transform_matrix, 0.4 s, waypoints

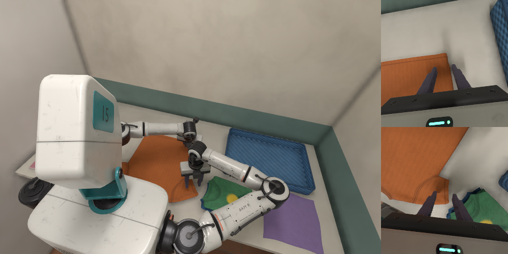R 356 -197 47, 0 -1 -100, 42 -91 0, 51. L 593 -127 46, 40 1 -92, 0 -100 -1, 48. Base. Camera -123 -249 887, 71 13 -69, 25 -97 7
right matrix: 0.905 0.425 -0.002 0.356 0.425 -0.905 -0.005 -0.197 -0.004 0.004 -1.000 0.047; gripper: 0.051
left matrix: 0.915 0.000 0.403 0.593 -0.002 -1.000 0.006 -0.127 0.403 -0.006 -0.915 0.046; gripper: 0.048
base: 0.000 0.000 0.000

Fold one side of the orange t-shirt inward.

right matrix: 0.905 0.425 -0.002 0.352 0.425 -0.905 -0.005 -0.198 -0.004 0.004 -1.000 0.016
left matrix: 0.914 -0.001 0.405 0.593 -0.002 -1.000 0.004 -0.126 0.405 -0.005 -0.914 0.018
